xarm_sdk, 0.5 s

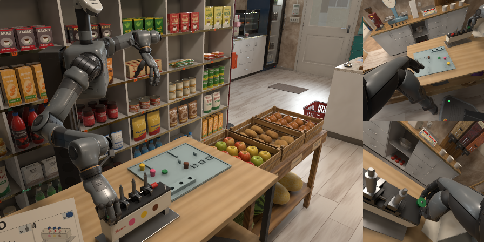R 162 -783 993, 0 2 -100, 49 -87 -2, 15, tips 13 33 122, 25 68 125, 6 60 121, -13 41 58. L 318 -36 1220, -36 -11 -92, -69 69 19, 96, tips 17 13 122, 29 -106 123, 6 -107 125, -18 -107 121. Base. Camera 261 -1512 1616, 16 90 -40, 99 -17 0
right.set_servo_cartesian([162.3, -783.3, 992.7, -179.1, -0.3, 29.6])
right.set_gripper_position(129)
right.move_thumb(12.5, 32.7, 121.7)
right.move_index(25.4, 68.1, 124.6)
right.move_middle(5.6, 59.6, 121.4)
right.move_ring(-13.4, 41.3, 58.0)
left.set_servo_cartesian([318.4, -35.9, 1220.2, 168.5, -19.4, -131.1])
left.set_gripper_position(850)
left.move_thumb(16.9, 12.6, 122.0)
left.move_index(29.1, -106.0, 123.5)
left.move_middle(5.6, -106.9, 124.6)
left.move_ring(-18.0, -107.0, 121.0)
base.move(0.0, 0.0, 0.0)

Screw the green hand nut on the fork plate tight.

right.set_servo_cartesian([167.2, -782.5, 994.7, -179.6, -0.1, -34.7])
right.set_gripper_position(0)
right.move_thumb(20.9, 47.6, 117.5)
right.move_index(24.4, 56.4, 122.0)
right.move_middle(5.6, 56.6, 120.6)
right.move_ring(-13.5, 43.1, 56.3)
left.set_servo_cartesian([320.1, -34.9, 1220.0, 168.5, -19.5, -131.1])
base.move(0.0, 0.0, 0.1)
